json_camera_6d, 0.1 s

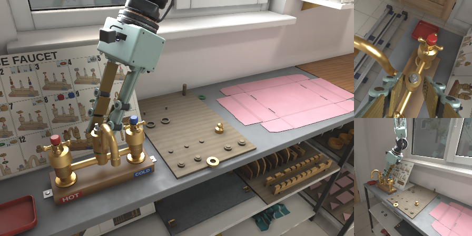R -175 23 615, -36 91 18, -73 -40 55, 41. Camera 1303, 5 -83 -56
{"arm": {"position": [-0.175, 0.023, 0.615], "rotation": [-0.576, -0.069, -0.814, -0.732, -0.399, 0.552], "gripper": 0.041}}

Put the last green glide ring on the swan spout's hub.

{"arm": {"position": [-0.169, 0.007, 0.612], "rotation": [-0.576, -0.069, -0.814, -0.732, -0.399, 0.552], "gripper": 0.041}}
